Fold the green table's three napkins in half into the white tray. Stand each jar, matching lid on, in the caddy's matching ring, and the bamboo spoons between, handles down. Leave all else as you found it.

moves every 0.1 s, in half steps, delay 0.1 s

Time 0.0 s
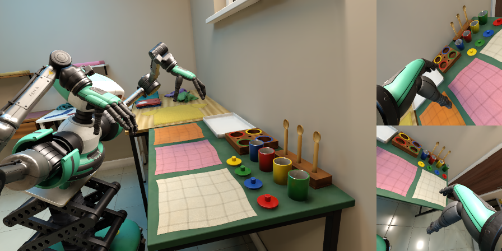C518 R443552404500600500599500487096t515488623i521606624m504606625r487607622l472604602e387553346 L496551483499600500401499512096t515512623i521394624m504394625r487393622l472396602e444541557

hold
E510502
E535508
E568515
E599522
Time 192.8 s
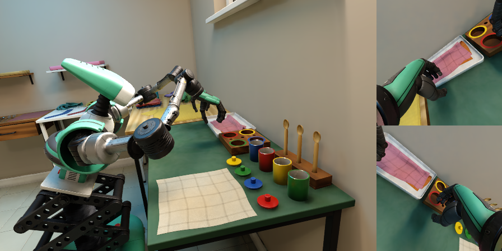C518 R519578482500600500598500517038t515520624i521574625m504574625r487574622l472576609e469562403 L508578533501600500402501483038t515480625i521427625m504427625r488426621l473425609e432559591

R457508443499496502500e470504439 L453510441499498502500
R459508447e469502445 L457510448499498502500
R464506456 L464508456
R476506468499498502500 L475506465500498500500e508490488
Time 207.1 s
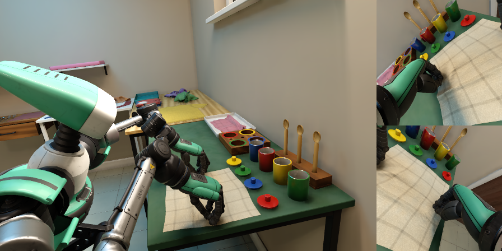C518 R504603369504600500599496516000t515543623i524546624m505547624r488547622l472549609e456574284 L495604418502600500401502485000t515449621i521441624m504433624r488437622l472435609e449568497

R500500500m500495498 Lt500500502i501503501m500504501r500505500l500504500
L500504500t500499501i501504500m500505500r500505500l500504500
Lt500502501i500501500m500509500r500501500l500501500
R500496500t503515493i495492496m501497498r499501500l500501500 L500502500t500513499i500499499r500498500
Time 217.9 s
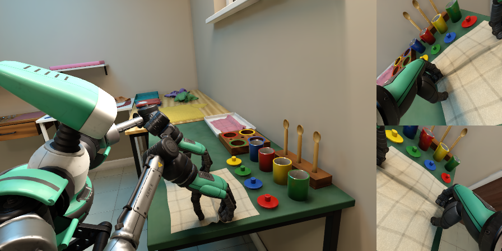C518 R508602369503600501599497516037t514512624i521564625m504564625r487563622l472570610e458575285 L498603418501600500401501484040t514489624i521434626m504435626r487437622l472426610e450569496

Ri500495500m500495500r500494500l500495500 Li500507500m500505500r500506500l500504500
R500506500i500495500m500495500r500494500l500494500 Li500508499m500506500r500506500l500504500
Ri500495500m500495500r500494500l500494500 Li500503499m500506500r500506500l500505500
Ri500494500m500494500r500494500l500494500 Lm500506500r500506500l500505500
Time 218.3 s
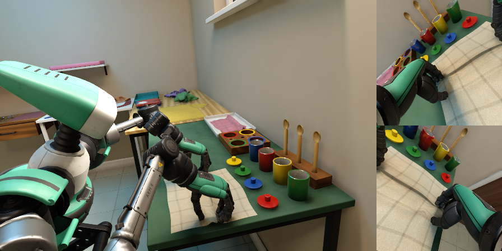C518 R508602369503600500599497516031t514512624i521558626m504558626r487555622l472563610e458575285 L498603418502600500401502484034t515489624i521438626m504441626r487444622l472431610e450569496

Ri500494500m500494500r500494499l500494500 Lt501495500i500502499m500502499r500503499l500507500
R500508500i500494500m500494500r500494499l500494500 Lt501486499i500507498m500504498l500510499
R500508500i500494499m500498499l500494500 Lt502477497i499512497m500506497l500511499
Rt501508500i500496499m500498499l500493499 Lt502470494i499514495m500508497
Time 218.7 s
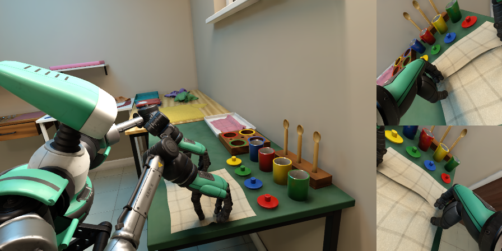C518 R508602369504600501599496516026t514512624i521552626m504554626r487548621l472556610e458575285 L498603418501600500401501485026t515485624i521444624m504444625r487448621l472440609e450569496

Rt501517499i499494498m500495498 L504506502t502471493i499512496m500507497r500502500l501506500
Rt502526496i499491496m500493497 Lt502480494i500509497m500507498r500504500l501506500
Rt503534492i498487494m501491496 L502504501t501489497i500508499m500506499r500505500
Rt503531492i499489495m501492497 L502506501t502489497i499510498m501506500
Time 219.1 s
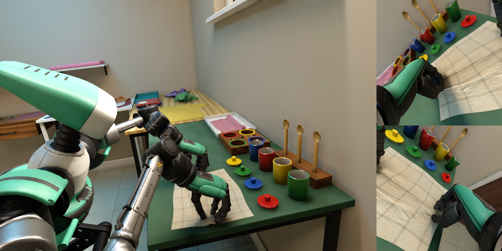C518 R507603369503600500599497516006t515524624i521543623m504548624r487547621l472550609e458575285 L498604418501600500401501485000t516462620i521453622m504451622r487451621l472449609e450569496

R503504499m501493499 Lt502487496i498511496m501507499
R500502500t502516495 L500508500t502485495i498511495m501507499
R500506500t503517495i499490495 Lt502484494i499512494
Lt502483494m500506498
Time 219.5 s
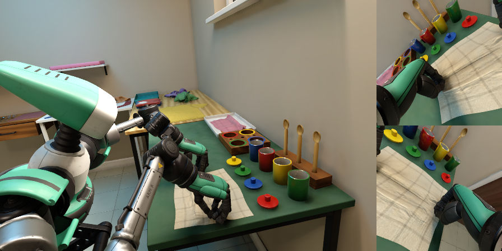C518 R508603369504600500599496516000t514535622i519543623m505542623r487547621l472550609e458575285 L498604418502600500401502484000t515463622i521455624m505455623r487453621l473451609e450569496

Rt503518494 L496508498t502482494
R500500500500500500500 L500500500500500500500
hold
Lt503483493
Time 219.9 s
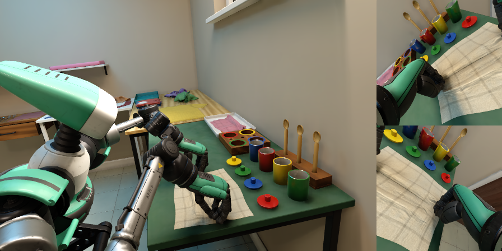C518 R508603369504600500599496516000t514537622i521544623m505542623r487547621l472550609e458575285 L498603418502600500401502484000t515462622i521455624m504455624r487453621l473451609e450569496

L500502500t503483493
Rt503517493
R500498500 L500498500
R500494500 L500494500
R502484501 L502486501
R504476502 L504476502
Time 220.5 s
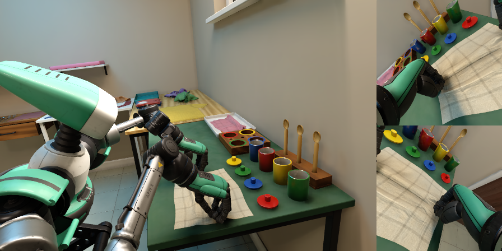C518 R508602369504600500599496516000t515537622i521544623m505543624r487547621l472550609e458575285 L499603418502600500401502484000t514461622i521454624m504457623r487453621l473451609e450569496

R508472501 L506472501
R510476502 L508476501
R508484501t502514495i499495497m499502499r500504500l501503500 L508484501
Rt501505498i500500499m499505500
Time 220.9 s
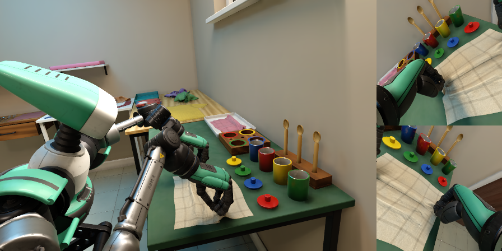C518 R510597369504600501599496516000t515537622i521544624m505543624r487547621l472550609e459573286 L500597419502600500401502484000t515461622i521454624m504457623r487453621l473451609e451567496

Rt500495501i500504501m499506501 Li499509495m500499499r500496500l500496500
Rt500493501i500503501m499505502
hold
Rt500499502i500503501m500502501 Lt502489496i498509496m500500499 B496500500
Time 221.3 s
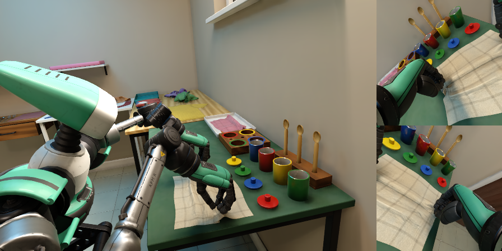C518 R510596369504600501599496516001t515533623i521549625m504549625r487551621l473552609e459573287 L500597419502600500401502484000t515459621i523452624m504455623r487450621l473448609e451567495

Rt500502502 Lt501499499i498504498m500498500 B483500500
Rt500503501 Lt500507502i498499500m500496502 B468500500
R492492499t500505500 Lt499508502i499499500 B457500500
Rt500507500i500499500 B457500500
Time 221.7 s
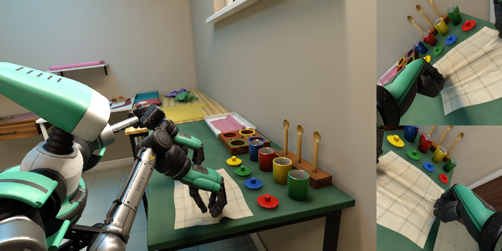C518 R502597368503600500599497516001t515534624i521551625m504550625r487551621l473553609e453573286 L492597417502600500401502484000t515462622i521451625m504452624r487449621l473447609e444567494

Lt501499500i500502500m501500500 B467500500
Rt500505500 Lt500498501i500498501m500499500 B485500500
Rt501504499i499497499m500499500 Lt500498501
Rt502514495i499492497m500496498 Lt500498501i500498500
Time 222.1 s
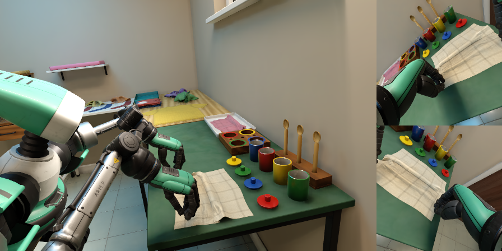C518 R489596366504600501599495516000t514540625i521551626m504550625r487551621l473552609e439573284 L480596415503600500401503484000t515464623i521451625m504451625r487449621l473447609e431567492

Rt503522490i499488494m500494497 L502500501t500497501
Rt502516493i499491496m500496498 Lt500496501
Rt501506498i499496498m500499499 Lt500495500
Rt501500500i499498500m501500500 Li499501500
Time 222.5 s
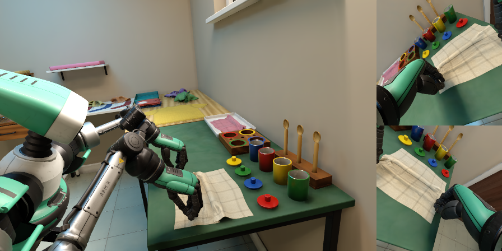C518 R490596366504600501599496516000t514544623i522551625m504549625r487551621l473552609e440573284 L481597415502600500401502484000t515461625i522449625m504450625r487449621l473447609e431567492

Rt501500500 Lt502487495i499507498m500503499
Lt503479491i498513495m501505498
Lt503478490i499513494m501506497
Ri500498499 Lt502488495i499509496m500503498
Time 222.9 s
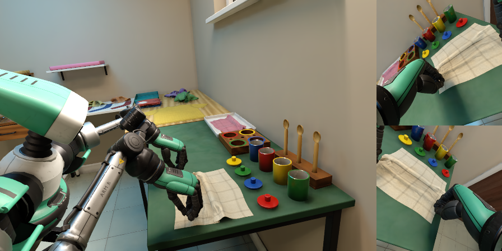C518 R491596366504600501599496516000t514541624i521551626m504549625r487551621l473552609e440573284 L481597415502600500401502484000t514457623i520449626m504451625r487449621l473447609e431567492

R499502502 L502502501t501497499i500504499m499500500
R496508505 L507508505t501500499i499502499
R494514504 L510514507
R495518502 L511518505
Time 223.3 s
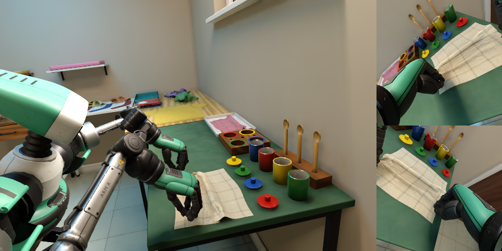C518 R490597367504600500599496516000t514540624i521549625m505549625r487551621l473552609e440573284 L482598416502600500401502484000t514459624i521450626m503451625r487449621l473447609e431567492

R496518500i500501500 L508520501t501497499m501500500
R498516499 L504518502i501499500
R500512500 L500512500
R500508500 L500506500t501496499
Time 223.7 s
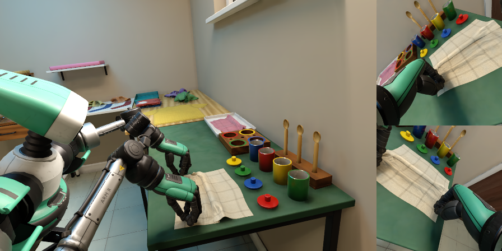C518 R490601367504600500599496515000t514540624i521549625m505549625r487551621l473552609e439575283 L483602416502600500401502484000t514461624i521452625m504451625r487449621l473447609e431569493

R498504499t500503499 L500504500
hold
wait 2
R500502500 L498500499i500498500
R500504500 L498504499t501497499
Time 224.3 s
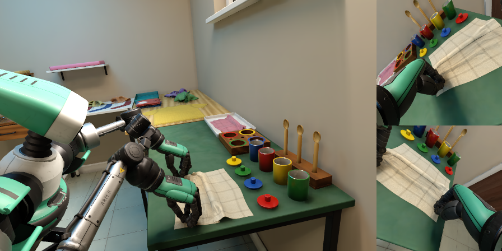C518 R490602367504600500599496516000t514540624i521548625m505549625r487551621l473553609e439575283 L483603416502600500401502484000t514461624i522452625m504451625r487449621l473447609e431570493

R500506500t500503498i501502500 L500506500
R500508500t501506497i500498499m500498499r500496500l500496500 L500508500
R498508499t502515494i499493497m500496498 Lt502489496i500503499m500503499r500504500l500504500
R498506499t504524490i498489495m500494497 L496508500t503480492i499508496m500506498
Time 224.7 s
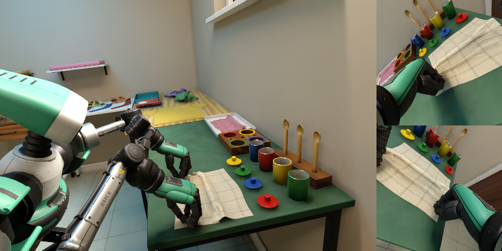C518 R490603367504600501599496516000t514540623i522548625m505549625r487550621l473552609e439576283 L483603416502600500401502484000t514461624i521452625m504451625r487449621l473447609e431570493

R496504498i498489495 L492506499t504475489i499511495m500507497
R493504497 L486506496
R487504494t505522490 L480506496t504480491i497511495
R483504495 L474506495i495508496
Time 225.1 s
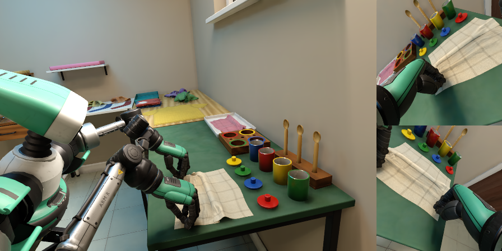C518 R489603367504600501599496516000t513543622i522546624m504548624r487547621l473549609e439576283 L482603416503600500401503484000t515451621i525454624m504451625r487453621l472451609e431570493

R480504496i497490495 L472506494t503486494i495508496
R478504495t505521491m501493497 L470504494
R478504495 L470504494i496510495
R478506495i496494497 L468506493
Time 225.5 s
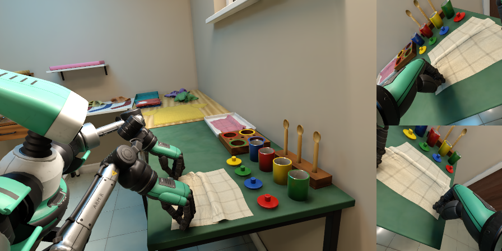C518 R485603366505600500599495516000t513546622i524543623m504550625r487547621l473549609e437576282 L477603415503600500401503484000t514448620i523453624m503450625r487453621l472451609e431570494

R478506495 L470506494
R478506495 L470506494i501512495
R478506495i497491496 L470506494
R478506495i497490495 L471506492
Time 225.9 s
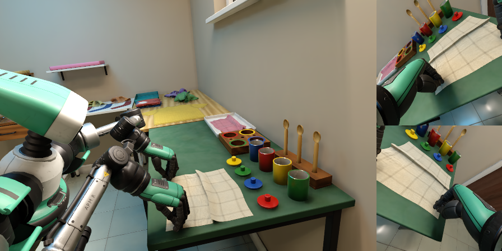C518 R482602366505600501599495516000t513548621i522545624m504552626r487547621l473549609e436575280 L472603415503600500401503484000t512448620i520453624m502448626r487453621l472451609e430570494

R481506494 L473506493t503487493i495509496m502510496
R483504495 L476504494i495508496
R486504496i496492496 L483504495
R490506498i496493497 L486506496i496511495
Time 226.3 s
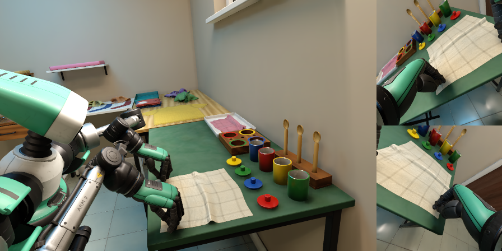C518 R478602365505600500599495516000t514549621i524543623m504552626r487547621l473549609e434575279 L467603414503600500401503484000t514447620i523453625m504449626r487453621l472451609e430570494

R492506499
L494506498
Lt505488494i500513494
L496506500
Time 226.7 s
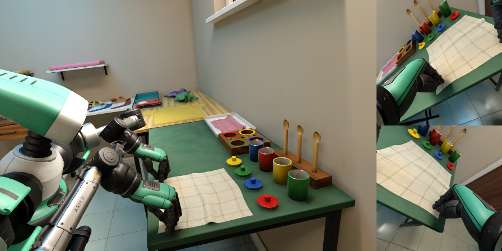C518 R477602365505600501599495516000t514549621i525544624m504552626r487547621l473549609e434575279 L466603413503600500401503484000t512446619i519452625m503449627r487453621l472451609e431570494

hold
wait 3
R496498500 L496500500e498490499
R497490501t503511495i495496498m500493497r500502500l500502501 L497492501t505493497i501510496m502508496r500498501l500499500e497482501
R506482501t502497500i497504500m500502498r500508501l499507501 L505484504t504507502i501499499m501499498r500492501l499494501e496482500
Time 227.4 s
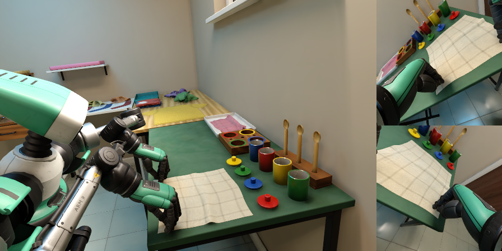C518 R477602365504600500599496516000t514549621i524544624m504551626r487547621l473549609e434575279 L465603413502600500401502484000t512446619i519452625m503449627r487453621l472451609e431570494

R516478503t501492502i497508501m500502499r500507500l500505500 L515478506t503512504i501495500r500493500l500494500
R530478506t503486503i500510501m500508500r500511500l500510500 L529480508t502519505i500489501m501492499r500490500l500490500
R544486510t503489504m500503500r500504500l500505500 L544486510t502515506i500492502m500497500r500496500l500496500
R555490513t503484503i501514502m500507500r500508500l499509500 L556490511t501521505i501486503m501493500r500493500l500493500
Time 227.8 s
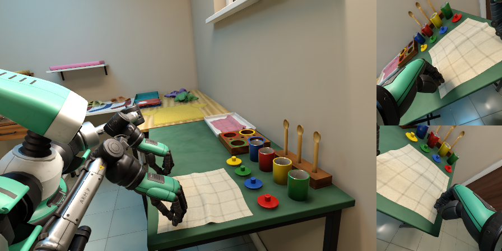C518 R481598366504600500599496516000t511545621i521550623m503557625r487556621l472557609e436574281 L470599415502600500401502484000t513447619i521452623m503446625r487444622l472443609e430567494

R561494515t502493501i500507501m500502500r500502500l500503500 L562494513t501519505i502489504m501496501r500498500l500497500
R561498515t501492500i499508500m500507500r500507500l500507500 L561498515t500525504i503484504m501491501r500493500l500492500
R557500514t500489500i499511500m500510500r500510500l500509500 L557502514t500531505i503481505m500487502r500490500l500491500
R548504510t500487500i500513500m501513500r500511500l500513500 L550506510t499534505i503478505m500487502r500487500l501488500
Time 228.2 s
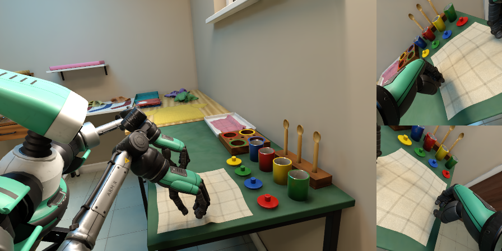C518 R494597368503600500599497516015t515532624i521562625m503562625r487562621l472564609e442575286 L483598417502600500401502484000t512457620i523445625m504441625r487438622l472436609e431568493

R538508508r500510500 L538508508t500517501i500486501m500488500r500490500l501489500e504500495
R520512504l501506500 L520510504
R506514502 L506512502t501502501i498495499l500497500
R499514502e497498497 L499514502t501500501
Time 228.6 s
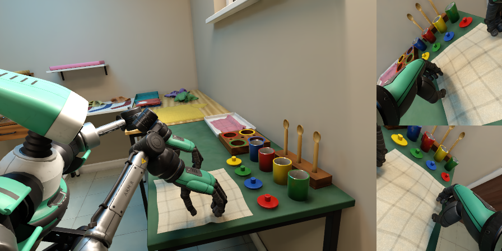C518 R501599369503600500599497516037t515521624i521573625m504573625r487574621l472576610e445576288 L490600417502600500401502484040t513481623i523426627m504427625r487427622l473424609e432568492

R500512500 L500512500t501499501i499500499
R500508500 L500510500
R498506499 L498506499t501499500i499501499
R498504499 Lt502499501
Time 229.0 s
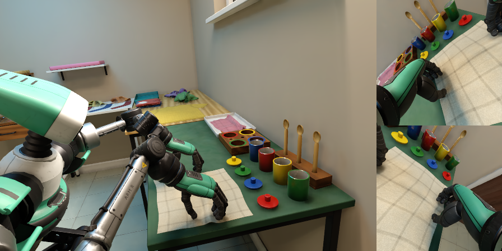C518 R501601369504600500599496516038t515520624i521574625m504574625r487574621l473576610e444576288 L490602418502600500401502484040t514481624i522426626m504426625r487426622l473424609e432570492

hold
L500500500
hold
hold
R500502500 L498504499
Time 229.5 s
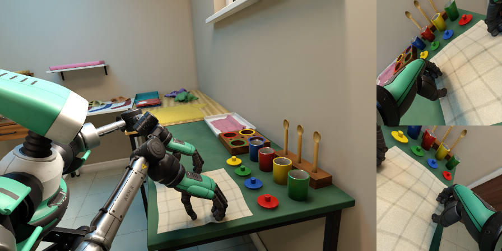C518 R501602369504600500599496516038t515520624i521574625m504574625r487574621l473576610e444576288 L490603418502600500401502484038t515480625i521427626m504426625r487426622l473424609e432570492

R500506500 L500508500
R500510500 L500510500
R500510500 L500512500
R500512500t501500501
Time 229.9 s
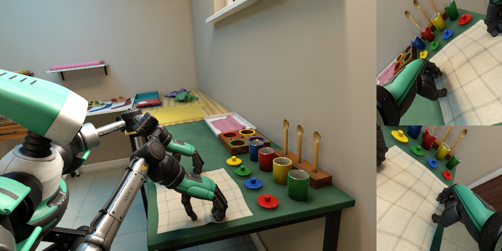C518 R501603369504600500599496516038t514520624i521574625m504574625r487574621l473576610e444577288 L489603418502600500401502484039t515480625i521427626m504426625r487426622l473424609e432570492

hold
R502512501t501499501 Lt500501500
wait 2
R502512501499500502500t502498501 L502510501t500501500
R502510501 L502508501502500501500
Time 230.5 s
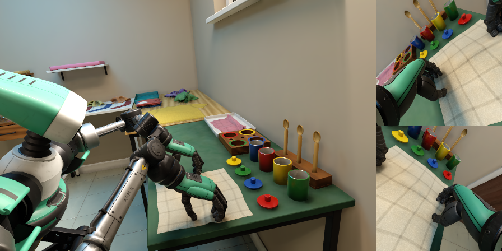C518 R501603369504600501599496516037t514521624i521574625m504574625r487574621l473576610e444577288 L489603417502600500401502484038t515479624i521427626m504426625r487426622l473424609e432570492

R504508500499500502500t501501500i500499500m500499500r500495500l500496500 L504508502501500503500t500497500i500503500m501501500r500504500l500504500
R504508500t501509498i500495499m500497499r500494500l500494500 L506508502t501487498i499508498m501504499r500506500l500506500
R506508502t502516497i499492499m500495499r500494500 L506508502t502477494i499512497m500506498
R507508503t502525493i499488497m500494498 L506508502t503473493i499513497m500507499l500504500
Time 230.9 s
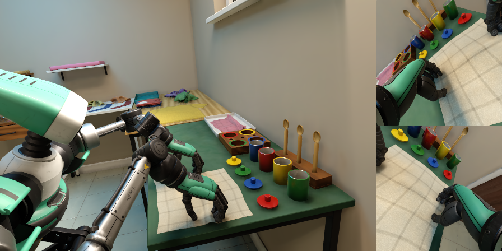C518 R501603369502600500599498516037t515520624i521572625m504573625r487571621l473573610e444577288 L490603418500600500401500484037t515480624i521429625m504427625r487430622l473427609e432570492

Rt503525493i499490498m500494499r500498500l500498500 L508506501t502479494i500510498m500506499r500503500l500503500
R506506501t502519494i500491498m500494499r500497500l500497500 L506506502t501490497i500507499m500506500r500504500l500504500
R504504502i500494499m500495500r500496500l500496500 L504506502t500494499i500506499m500505500r500505500l500505500
R504506502t500506499i500494499m500495500r500495500l500495500 L504508502500500500500i500506499m500505500r500505500l500505500
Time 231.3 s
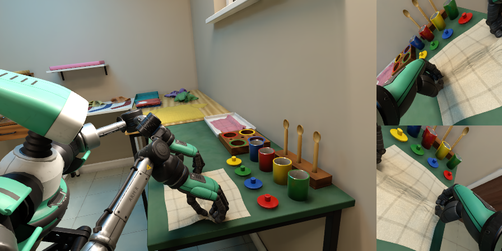C518 R503603369502600500599498516003t517545618i520561623m504565623r487567621l473569610e445577289 L491604418501600500401501484002t517455619i520441623m504435623r487434622l472432609e432571492

R504508502i500493499r500496500l500496500 L504508502t500496499i500505499r500504500l500505500
Rt500503500i500495499r500496500l500496500 Lt499500501i500503500m500503500r500504500l500504500
R503508499t499499501i500497500m500497500r500497500l500497500 Lt499504502i500501500
Rt499496502i500499500r500497500l500497500 Lt498506503i500500501r500503500l500502500
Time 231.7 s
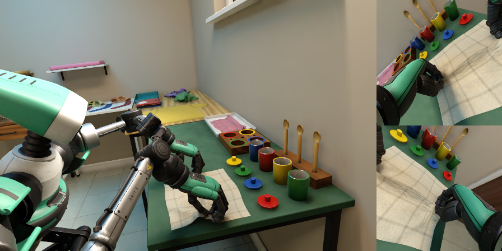C518 R503603369503600500599497516001t517545619i521559624m504563624r487562621l472564610e445577289 L492604418502600500401502485001t517456620i521442623m504437624r487440622l472438609e432571492

Rt498494503i500500501 Lt499506503i500498501m500501501
Rt498493503i500501501m500499501r500498500l500498500 Lt499506502l500501500
Rt499493503i500502501 Lm500501501r500501500l500502500
Rt499496502i500501501r500498500l500498500 Lr500501500
Rt499496501 Lt499504501
Rt499499501i500499500m500499500 Lt499501501i500499501
R501510498500500500500t500507498i500495498m500496499r500499500l500499500 L499510502500500500500t500493498i500503499m500503499
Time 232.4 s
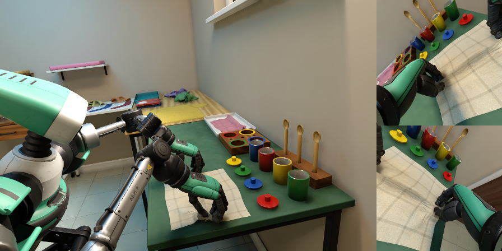C518 R503603369503600500599497516006t516539623i521559625m504561625r487557622l472559610e445577289 L492604418502600500401502485007t516462622i521443624m504438624r487443622l472442609e432571492

R503510499501500498500t501516494i500491497m500494498 L501510503501500498500t501485495i500507498m500505499
Rt502519492i500489496m500493498r500499500l500499500 L504508502t502481492i500510496m500507498r500501500
R504508500r500499500l500499500 L504508502l500501500
R504508500i499490496m500495498r500499500l500499500 Li499509497m500506499r500502500
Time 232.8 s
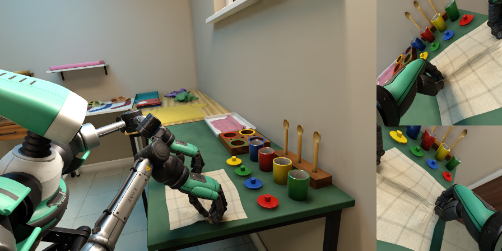C518 R503603369505600501599495516001t516542622i521557624m504558624r487556621l472558610e445577289 L492604418504600500401504485001t516458622i521445624m504440624r487443622l472442609e432571492

Rr500498500l500498500 L502508501t501484493
Rt502517492i499489496m500495498 Li499510497l501501500
R503510499 Lt501483493m501504499r500502500l501502500
L501510503m501504499
Lt502482492i499511496m500505498l500502500
hold
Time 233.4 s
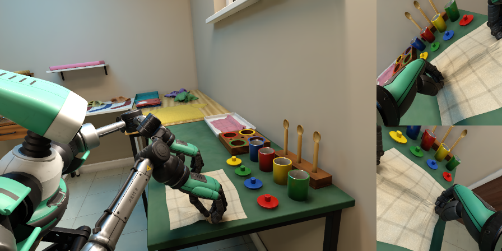C518 R504603369505600501599495516000t516543622i521557624m504557624r487554621l472556610e445577289 L492604418504600500401504485000t516458622i521445624m504443624r487447622l473444609e432571492

Lr500501500
Lt502481492
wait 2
R503504499t502516493 L501504503t502482492l500501500
R503496499498500504500t501515494i499490497m500495499 L503496503t501484493i500511496m501504499
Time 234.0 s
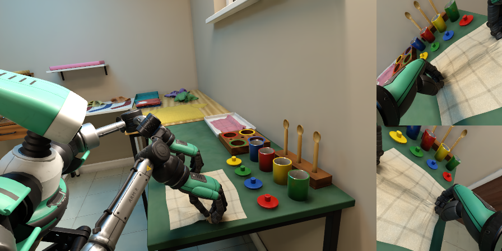C518 R504603369505600501599495516000t516543622i521557624m504557624r487554621l472556610e445577289 L492604418504600500401504485000t516458622i520445624m503444624r487448622l472445609e432571492

R503480499498500506500t501514495i499491497m500496499 L504482502500500504500i500510496r500501500
R503464499498500506500t501513495r500499500l500499500 L502464501500500504500t501485494i500510497
R500450500498500504500i500491497m501496499 L497450501498500504500t501486495
R497444501r500498500 L497444501t501487495
